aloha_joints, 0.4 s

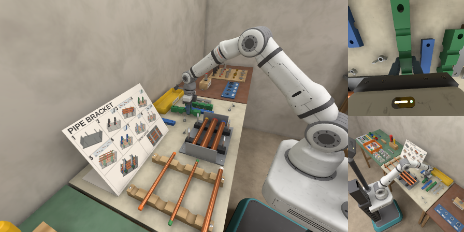R joints 5 45 84 0 51 -21, 680 -57 32, 0 0 -100, 28 -96 0, 30. Torso joints 491. Base. Camera 185 661 558, 55 -63 -54, -77 -64 -4
[0.091, 0.783, 1.463, -0.004, 0.893, -0.374, 0.27, 0.491, 0.000, 0.000, 0.000]

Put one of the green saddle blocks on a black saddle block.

[0.089, 0.669, 1.416, -0.003, 1.052, -0.373, 0.00, 0.491, 0.000, 0.000, 0.000]
